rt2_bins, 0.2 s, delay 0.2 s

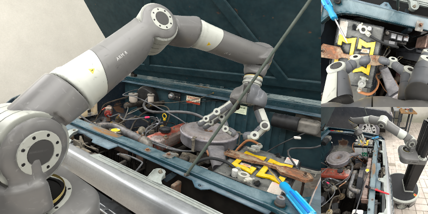R 626 -161 965, -44 -5 -90, -16 99 2, 19, tips 0 -23 158, 30 125 157, 0 20 160, -30 125 157. Camera -61 -403 1228, 74 62 -25, 65 -76 4

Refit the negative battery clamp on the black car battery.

0 106 117 119 130 139 140 222 128 128 128 128 128 128 128 128 128 128 128 128
